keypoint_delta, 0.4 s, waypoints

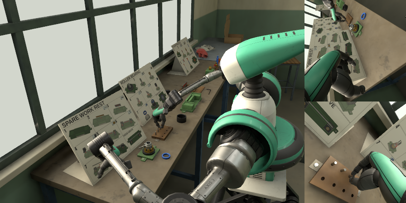R 21 745 1271, 10 99 11, -90 4 43, 0, tips 15 37 125, 16 55 126, 7 44 69, -10 41 61, -22 40 55. L -196 635 773, -40 91 12, -41 -6 -91, 39, tips 15 -10 125, 15 -83 126, 6 -44 74, -10 -40 66, -22 -39 59. Base. Camera 782, -1 42 91, 100 3 0

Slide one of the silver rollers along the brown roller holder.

R500496500504501498496501502t501505498i501495498m500500500r500500500l500500500 L500500500502500504498500496t500500500i500499500m500500500r500500499l501500499 B500500500
